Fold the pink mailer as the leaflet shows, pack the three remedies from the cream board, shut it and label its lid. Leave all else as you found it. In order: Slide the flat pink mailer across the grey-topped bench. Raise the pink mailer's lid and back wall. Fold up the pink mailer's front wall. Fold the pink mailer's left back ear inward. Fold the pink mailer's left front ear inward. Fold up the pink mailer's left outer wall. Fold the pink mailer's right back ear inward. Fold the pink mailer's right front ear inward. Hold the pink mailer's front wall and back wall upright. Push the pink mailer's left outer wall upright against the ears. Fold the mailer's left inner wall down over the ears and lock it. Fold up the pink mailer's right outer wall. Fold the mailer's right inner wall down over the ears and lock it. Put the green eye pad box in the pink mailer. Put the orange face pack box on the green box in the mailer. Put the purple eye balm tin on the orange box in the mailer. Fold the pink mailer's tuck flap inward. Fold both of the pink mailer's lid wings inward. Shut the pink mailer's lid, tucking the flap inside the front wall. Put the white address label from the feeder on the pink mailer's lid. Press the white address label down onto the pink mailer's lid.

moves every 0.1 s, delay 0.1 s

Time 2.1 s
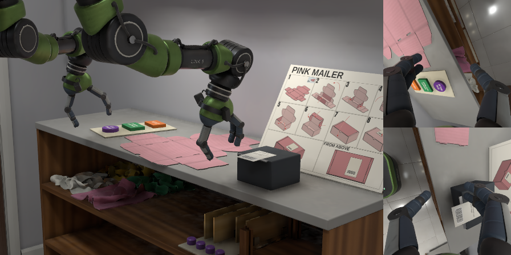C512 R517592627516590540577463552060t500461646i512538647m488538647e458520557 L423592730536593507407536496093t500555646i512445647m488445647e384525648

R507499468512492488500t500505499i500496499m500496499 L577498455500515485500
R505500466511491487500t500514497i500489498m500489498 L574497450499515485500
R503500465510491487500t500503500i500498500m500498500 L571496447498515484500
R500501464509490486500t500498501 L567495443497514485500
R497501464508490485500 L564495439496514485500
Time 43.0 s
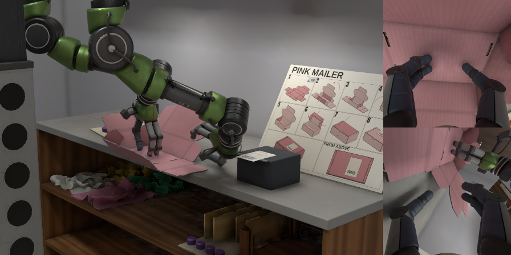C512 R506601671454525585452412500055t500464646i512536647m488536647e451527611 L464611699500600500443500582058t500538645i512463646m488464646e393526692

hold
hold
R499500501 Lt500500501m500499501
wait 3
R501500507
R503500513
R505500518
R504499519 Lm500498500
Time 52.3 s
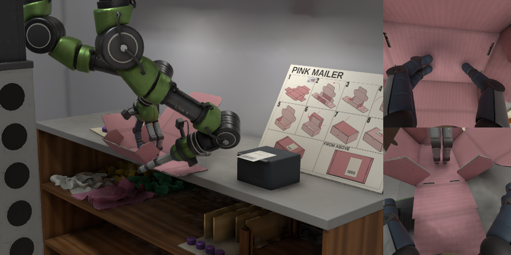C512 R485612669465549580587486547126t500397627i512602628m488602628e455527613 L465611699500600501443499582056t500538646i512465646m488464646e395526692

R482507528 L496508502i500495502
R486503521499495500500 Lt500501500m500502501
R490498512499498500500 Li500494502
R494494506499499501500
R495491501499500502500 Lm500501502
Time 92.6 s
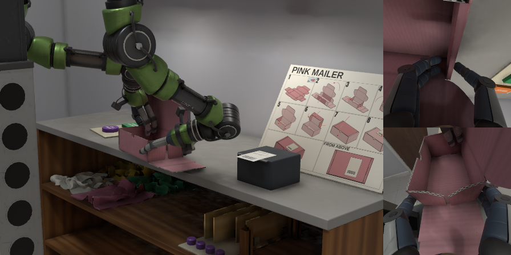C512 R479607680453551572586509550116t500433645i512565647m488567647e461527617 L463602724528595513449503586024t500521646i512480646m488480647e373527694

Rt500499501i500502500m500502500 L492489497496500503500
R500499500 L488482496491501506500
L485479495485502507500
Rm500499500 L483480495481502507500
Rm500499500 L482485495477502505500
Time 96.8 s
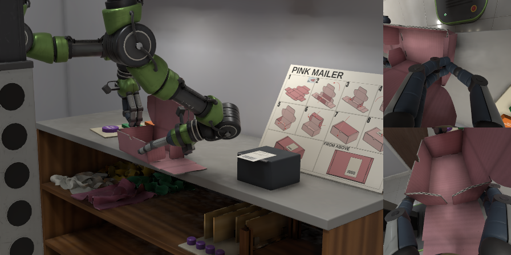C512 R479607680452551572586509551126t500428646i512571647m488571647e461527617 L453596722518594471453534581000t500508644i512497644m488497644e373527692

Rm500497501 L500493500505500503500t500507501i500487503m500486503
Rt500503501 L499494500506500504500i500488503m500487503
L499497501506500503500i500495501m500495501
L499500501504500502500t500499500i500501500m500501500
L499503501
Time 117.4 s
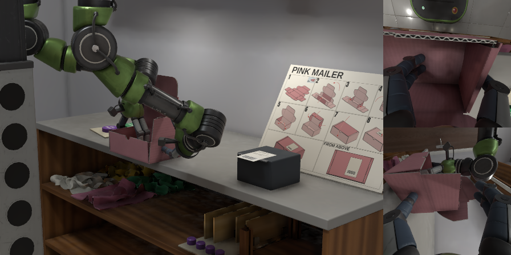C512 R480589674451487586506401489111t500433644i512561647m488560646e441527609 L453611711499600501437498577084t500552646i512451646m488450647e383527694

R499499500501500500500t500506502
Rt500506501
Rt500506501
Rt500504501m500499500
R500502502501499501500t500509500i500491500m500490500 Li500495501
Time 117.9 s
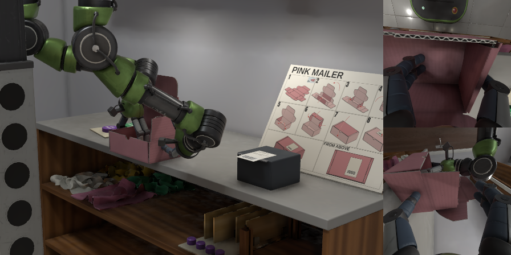C512 R480589674451487586506401488106t500438646i512561647m488560646e441527609 L453611711499600501437498577084t500551646i512450646m488450646e383527694

R501505503502498501500t500512500i500489500m500487500
R502507503502498501500i500489500m500488500
R502506503t500512500i500489500m500488500 Lm500497501
R501505502t500512500i500488500m500488500
R499505501t500512500i500488500m500488500
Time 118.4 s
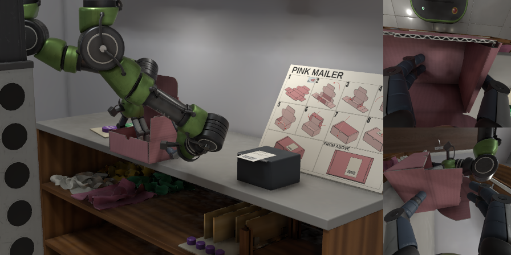C512 R481591675450485585507401487078t500451645i512547647m488545646e445527610 L453611711499600501437498577084t500551646i512450647m488450647e383527694

R499504501t500512500i500488500m500488500
R499504501t500512500i500488500m500488500 Li500494500m500497500
R499504501t500512500i500488500m500488500
R499504501t500512500i500488500m500494500
R499505500499500500500t500505500i500494500m500495500
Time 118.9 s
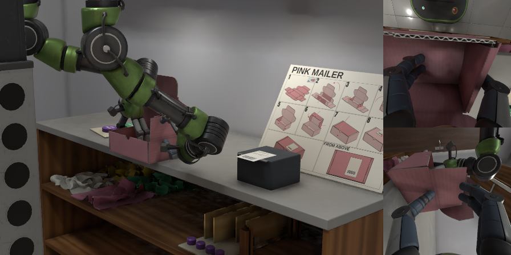C512 R481593675450485585507401486043t500469646i512530647m488528647e447527610 L453611711499600501437499577084t500551646i512450647m488450647e383527694

R499505500t500505500i500495500m500496500
R499504500t500504499i500497499
R499504501t500511497i500492498m500492498
R498504501499499499500t500517494i500486496m500487496
R499504501t500514496i500489497m500489497
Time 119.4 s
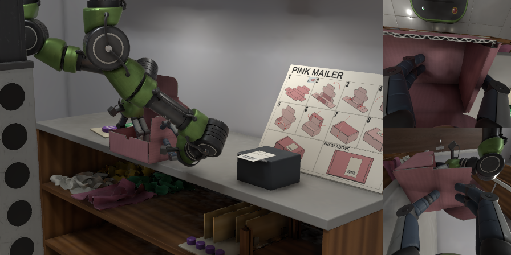C512 R481595675450485585507401487024t500480644i512521646m488521646e448527611 L453611711499600501437498577084t500551646i512450647m488450647e383527694

R499504501498500499500t500492503i500505502m500505502
R499505501t500487505i500511503m500509503
R499505501498500499500t500488504i500513504
R499504501498500499500t500493502i500505501
R499504501498500498500i500501500
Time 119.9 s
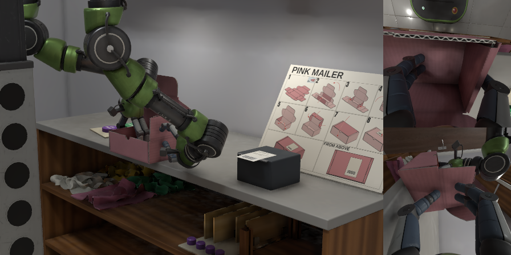C512 R480597676449488585506401490029t500478645i512524647m488522646e449527611 L453611711499600501437498577084t500551646i512450647m488450647e383527694

R499504501498500498500i500498499
R498504501498500498500t500497500
R498504501497500498500
R498504502494500497500
R497503503489500494500
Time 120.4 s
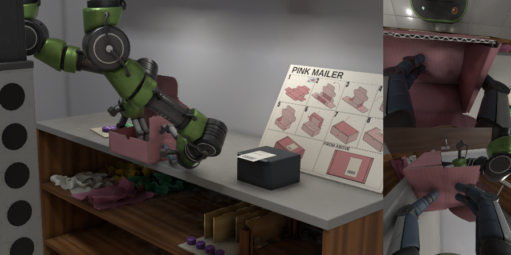C512 R480599676449492586504400493031t500475645i512523646m488523647e448527610 L453611711499600501437498577084t500551646i512450647m488450647e383527694

R497501504484500491500
R496499505480499488500
R495497506477497486500 Li500494500
R495497508476494484500t500501500m500499500
R494497509475492482500t500505498i500496499m500496499
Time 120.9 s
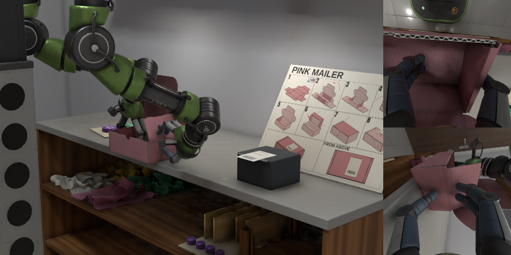C512 R479600677448520583490402517033t500474646i512524646m488523647e439527607 L453611711499600502436498577084t500551646i512450647m488450647e383527694

R494498510474490480500t500510497i500493498m500493498
R493499509473490479500t500511497i500492499m500492498 L497495500
R493500508473491478500t500498501i500501501m500503501 L496478502501500501500m500497500
R492501508473493478500t500494503 L493457506497499497500i500495500
R493502507473496478500t500493503i500505502m500505502 L490439511491498492500i500503500m500501500
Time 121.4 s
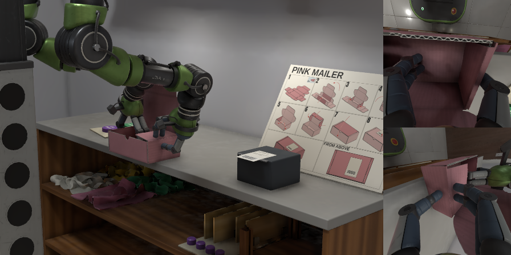C512 R477600680450561561461421547023t500481644i512521646m488521646e437526600 L452608711499600502437498577088t500552646i512445647m488448647e382527694

R494503506477499479500t500497501m500503501 L478441522490498490500i500505500m500502500
R495503505481500482500 L465454535494499491500
R496504504485500486500 L453471547500499494500
R496504504487500488500 L447482553504499497500m500501500
R496507503486500488500i500499500 L450490557507500498500
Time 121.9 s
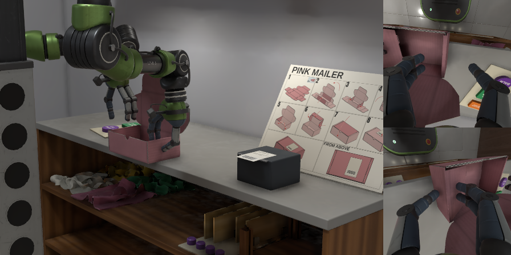C512 R476601682467586539444449565032t500476646i512525647m488525647e442526598 L442589723510599493435511576085t500552646i512449647m488449647e366527691

R496511503483500486500m500499500 L458495560507501499500
R496514503481500484500i500498500 L477502564507504500500
R497516503481500484500m500498500 L500509567506506501500
R498516503484500486500 L519515569505507502500
R499514502487500489500i500497499m500497500 L529518569504508502500
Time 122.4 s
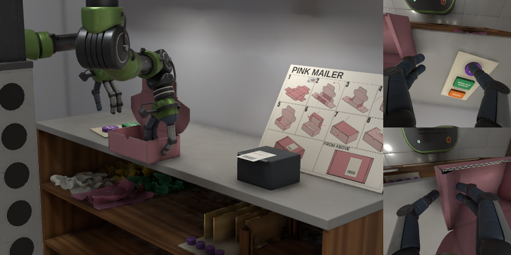C512 R475606683485597518436477574032t500476646i512525647m488525647e447527605 L431589748511599500439507579085t500552646i512450647m488450647e363526685

R499510501492500493500i500497499 L533519569504508502500
Ri500497499 L533519568504508502500
Rm500498499 L530517561504507502500
L525513551503506501500
Rt500501500 L517509535503505501500
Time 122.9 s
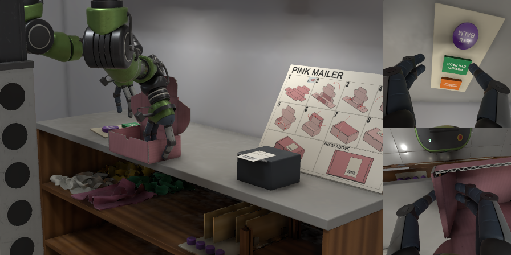C512 R475609683493599509435489575031t500475646i512523646m488523647e449528610 L444596774508600503447502585085t500552646i512450647m488450647e383527700

L509504520502503500500
hold
hold
hold
Rt500502499 L500500499
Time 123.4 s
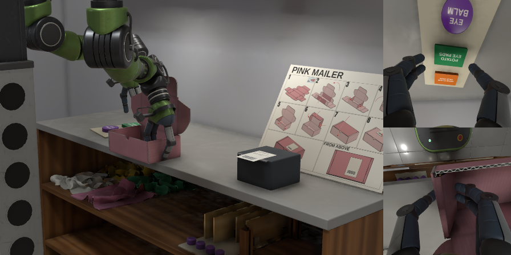C512 R475609683493599509435489575031t500475646i512523646m488523646e449528610 L447598782508600504450500587085t500552646i512450647m488450647e390526706

R500501499499500500500t500506498i500496499m500496499 Lt500505500i500495500m500495500
R500503498499500499500t500514495i500490497m500490497
R501504497498500498500t500522492i500484495m500484495
R501503497498500498500t500521491i500483494m500483494
R502501497498500498500t500519492i500484494
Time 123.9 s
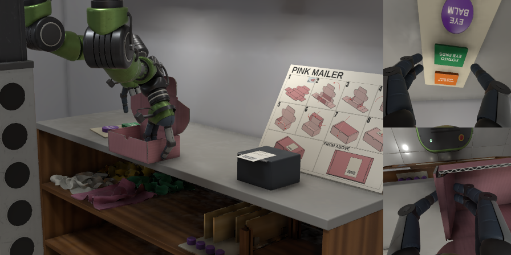C512 R475610683494600507435491575020t500482644i512519645m488519645e450528611 L447598782508600505450500587094t500556646i512445647m488445647e390526706

R502500497498500498500i500483495m500484495
R502500497497500498500i500484495
R502499497497500498500
R501499497497500498500
R501498496t500518493i500488496m500488496
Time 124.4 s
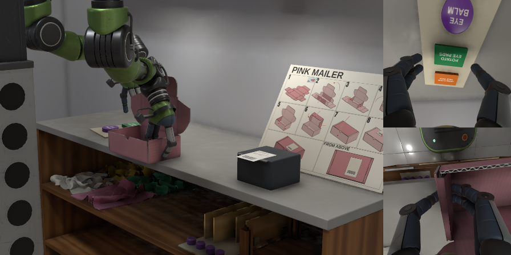C512 R476610682496600504435495576012t500485643i512513644m488513644e450528612 L447598782508600505450500587094t500556646i512445647m488445647e390526706

R501499496
R501499497500500499500
R501500499i500488496m500488496
R504500502
R508500506
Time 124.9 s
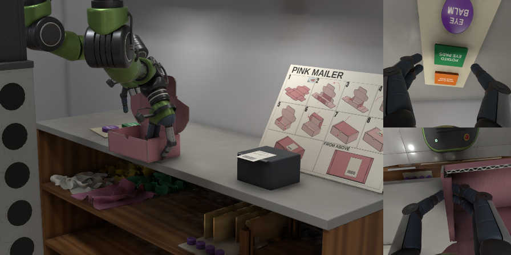C512 R476610681498600503435496576004t500490642i512511644m488511644e450528612 L447598781508600505450500587094t500556646i512445647m488445647e390526706

R515500512
R520499517500501500500t500514494i500488495m500487495
R524499520
R524499520500502500500
R520500516
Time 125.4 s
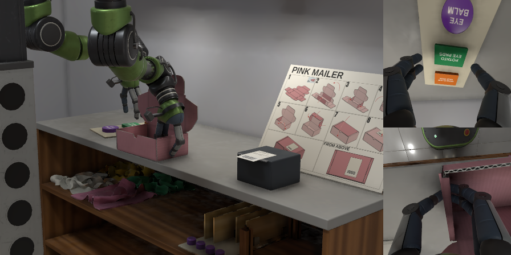C512 R483610687497600503435496576004t500489642i512510644m488510645e451527618 L447598782508600505450500587094t500556646i512445647m488445647e390526706

R514499511
R508499506t500515494i500487495m500487494
hold
hold
hold
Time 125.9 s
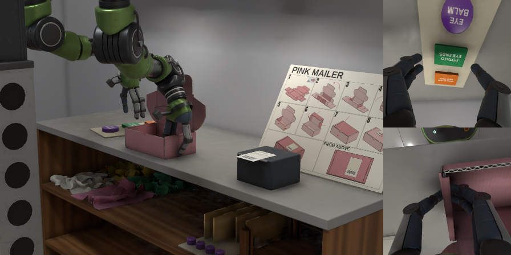C512 R488610691497600503436496577004t500490643i512510645m488510645e454526624 L447598782508600505450500587094t500556646i512445647m488445647e390526706

R500500500500500499500i500486494m500486494
R500500500498500498500 L500503502500502500500
R499500500496500496500 L500507505500504500500
R499501500493500494500 L500513506500504500500
R498501500492500493500 L500518504500503500500
R498502501491500492500 L500521502
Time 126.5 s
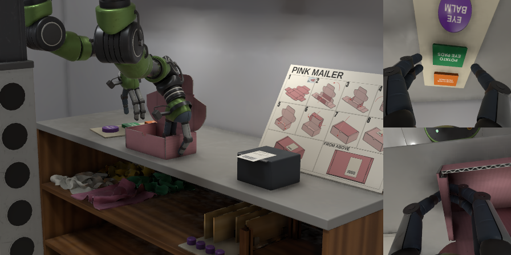C512 R488610691501600499436501577004t500489643i512510645m488510645e454526626 L448600783508600504452500588094t500556646i512445647m488445647e390526707

R498502501491500492500 L500521500
R498502500492500493500 L500518500
R499502500494500494500 L500514499
R499502499496500496500 L499509499
hold
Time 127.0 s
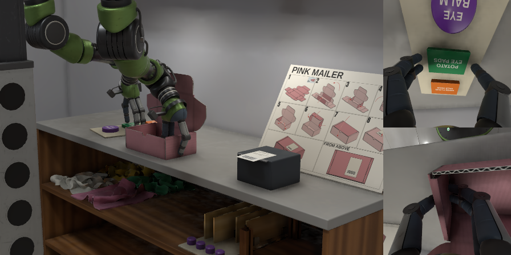C512 R488610691511599488437517576004t500488644i512509644m488509644e454525633 L448608784508600504454500589094t500556646i512445647m488445647e392525709

Rt500517492i500488495
hold
hold
hold
L500499499
L501499499
hold
hold
hold
R500500499
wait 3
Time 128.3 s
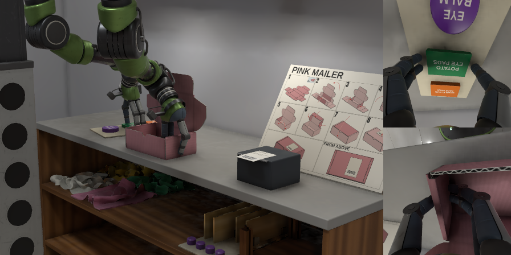C512 R488610691513598486437519576004t500488644i512509644m488509644e454524635 L448610784508600504454500589094t500556646i512445647m488445647e393525709

R500499499
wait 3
R499500499i500489495m500488495 Li500501500m500501500
R499501499t500508497i500494498m500494498 Lt500492500i500509500m500509500
Rt500499500i500500501m500500501 L499499499t500489500i500512500m500512500
Rt500498500i500502500m500502500 Lt500489500i500512500m500512500
R500501498t500498500i500503500m500503500 L499499499t500501500i500501500m500501500
R500500498500500501500t500497500i500504500m500504500 Lt500497500i500502500m500502500
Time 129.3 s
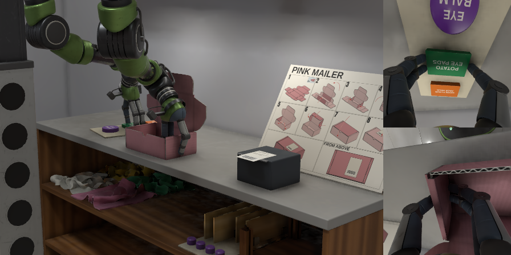C512 R488610691513598486437519576008t500486645i512510645m488510645e454524635 L448609784508600504454500589077t500548646i512454647m488454647e393525709

R500498498501500501500t500491500i500511501m500510501 Lt500492500i500505500m500505500
R500496498503500503500t500487500i500514501m500514501 Lt500488499i500508500m500508500
R500494498506500505500i500513501m500513501 Li500508500m500508500
R501488498509500507500t500493501 Lt500489499i500511499m500511499
R502481498511499510500m500504501 L500497498
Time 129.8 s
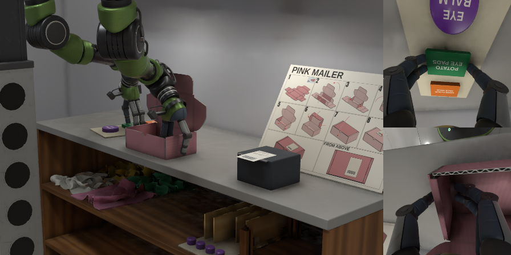C512 R488610691510599488437515576032t500474645i512523646m488523646e454525632 L448609784508600504454500589075t500546646i512454647m488454647e392525709

R504474498514499512500i500502501m500502501 L500487498
R505468497516499514500 L499475498
R509463491516499513500 L497458494500499500500
R513463485515499512500 L494447486500497500500
R514476483510499508500 L488452469500494500500
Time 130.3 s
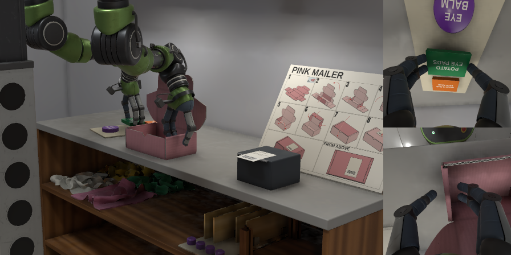C512 R489600691494600507436491576040t500471646i512528647m488528647e453527620 L447603783508600504453500588075t500547645i512455646m488455646e391526707

R512493485 L481465452500490500500
R507506490 L475479439500488500500
R503511495 L473487435500486500500
R501511498 L475491441499488500500
R500508499 L478494451499489500500
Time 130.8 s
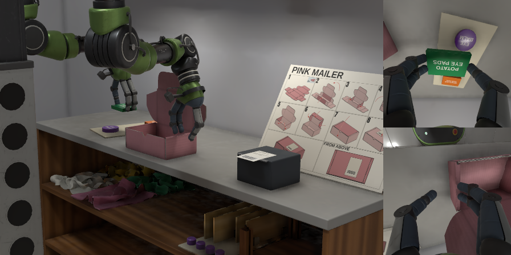C512 R493596686486598516436479574040t500471646i512528647m488528647e451527614 L440589766508600506443500582075t500547645i512455646m488455646e378528695

R500507499 L486496468
hold
L498499494
hold
hold
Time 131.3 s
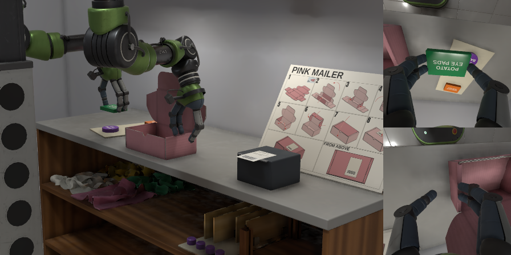C512 R494597686486598517436478574041t500471646i512528646m488529646e451527614 L435588753507600506435500576075t500547645i512455646m488455646e370527690

hold
R500506499499501499500
R500499499 L505500495
R500488498 L512500486
R502476490504502499500 L524500473
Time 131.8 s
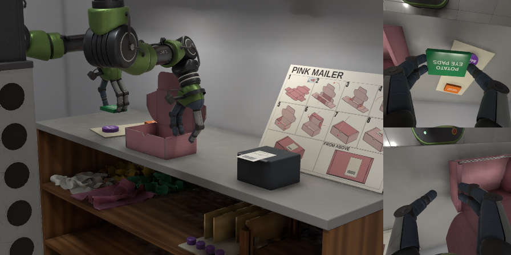C512 R494596686486598517436478574040t500471646i512528646m488528647e451527614 L435588752507600506435500576075t500547645i512455646m488455646e370527690

R505466476513504500500 L535499459
R508464460522507501500 L543499448
R510465450528509501500 L547498442500500500500
R510469451528509501500 L549499440
R509474458524508500500 L550499440
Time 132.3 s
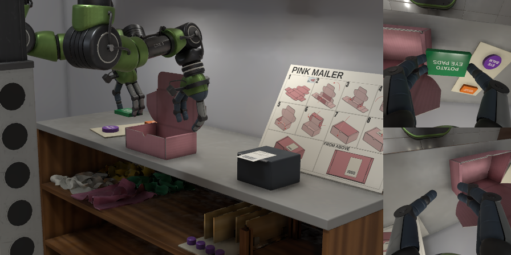C512 R497584675487591539442461572040t500471646i512528647m488528647e442527600 L450588735507600507435499576075t500547645i512455646m488455646e374527693

R506482472517506499500 L550501441
R503490485 L550505443
L544518451
R500498498501500500500 L534537464
L522551479
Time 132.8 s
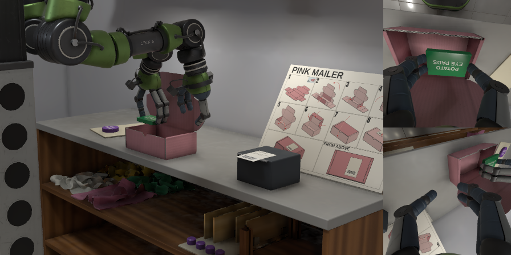C512 R499578666491582556446448566040t500471646i512528647m488528647e427523593 L470591712506600507435499576075t500547645i512455646m488455646e390527694

L511554490
L504545497
L501531499
L499518500
hold
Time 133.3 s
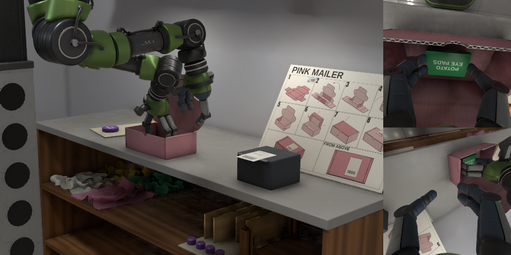C512 R499578666490582557446448566040t500471646i512528647m488528647e426523593 L474609709506600506435499576075t500547645i512455646m488455646e400525693

hold
L499500500
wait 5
L498500500
hold
hold
hold
Lt500491500i500507500m500507500
Lt500497500i500502500m500502500
Lt500501500i500499500m500499500
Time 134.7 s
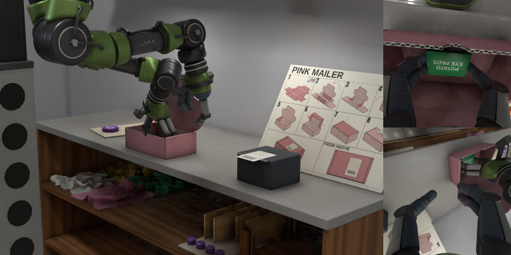C512 R499578666490582557446448566040t500471646i512528647m488528647e426523593 L474610709507600506435500576077t500548645i512454646m488454646e401524694

Lt500502500i500498500m500498500
Lt500503500i500497500m500497500
L499499500t500504500i500496500m500496500
Lt500506500i500494500m500493500
Lt500504500m500495500
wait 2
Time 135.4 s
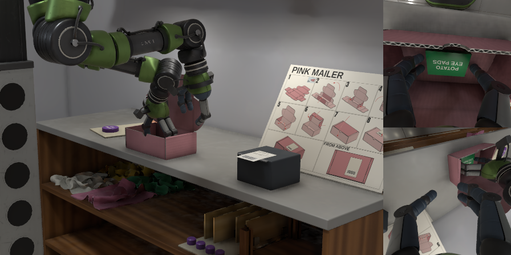C512 R499578666490582557446448566040t500471646i512528647m488528647e426523593 L474610709507600506435500576090t500554645i512448646m488448647e401524694

L499497500
L499485499
L497469499
L493450502
L487438508
L473446525
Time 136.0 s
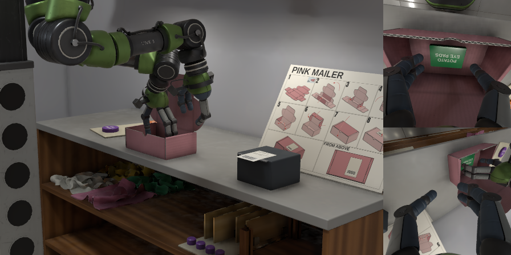C512 R499578666490582557446448566040t500471646i512528647m488528647e426523593 L473600709507600506435500576090t500554645i512447646m488447647e397525694

L460463541
L449481555
L445492561
L443497563
L444499564
